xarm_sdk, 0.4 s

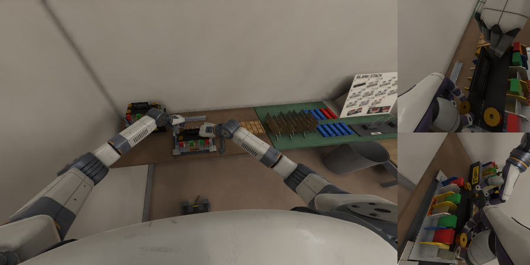R 569 -107 103, 42 -11 -90, 31 95 3, 10, tips 14 30 124, 15 66 125, 6 44 68, -10 40 61, -21 40 55. L 628 42 103, 2 -1 -100, -67 74 -2, 10, tips 16 -29 124, 15 -64 125, 7 -44 69, -10 -40 61, -20 -40 55. Base. Head -7 53. Camera 124 -9 745, 59 -7 -80, -12 -99 0
right.set_servo_cartesian([569.4, -107.4, 102.7, 178.4, 25.5, 161.3])
right.set_gripper_position(87)
right.move_thumb(14.4, 30.4, 123.9)
right.move_index(14.9, 66.3, 124.8)
right.move_middle(6.1, 44.0, 68.3)
right.move_ring(-10.2, 40.3, 60.7)
right.move_little(-21.3, 39.6, 54.8)
left.set_servo_cartesian([628.0, 42.4, 103.1, -179.0, 0.5, -138.0])
left.set_gripper_position(86)
left.move_thumb(15.6, -29.4, 124.1)
left.move_index(15.1, -64.2, 124.9)
left.move_middle(6.6, -43.9, 68.9)
left.move_ring(-9.6, -40.3, 61.0)
left.move_little(-20.5, -39.7, 54.8)
base.move(0.0, 0.0, 0.0)
head.move(-6.8, 53.3)

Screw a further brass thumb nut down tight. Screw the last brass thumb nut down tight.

right.set_servo_cartesian([570.4, -106.0, 104.7, 178.2, 26.0, 149.3])
right.set_gripper_position(0)
right.move_thumb(16.2, 42.9, 120.3)
right.move_index(16.4, 55.1, 121.8)
right.move_middle(6.2, 44.0, 64.4)
right.move_ring(-10.0, 41.3, 56.7)
right.move_little(-21.4, 40.8, 52.0)
left.set_servo_cartesian([628.4, 42.8, 104.0, -178.5, 0.1, -158.2])
left.set_gripper_position(0)
left.move_thumb(15.0, -41.7, 120.5)
left.move_index(17.1, -51.4, 121.1)
left.move_middle(6.6, -43.9, 65.1)
left.move_ring(-9.6, -41.3, 57.4)
left.move_little(-20.6, -39.7, 52.4)
base.move(-0.1, 0.0, 0.0)
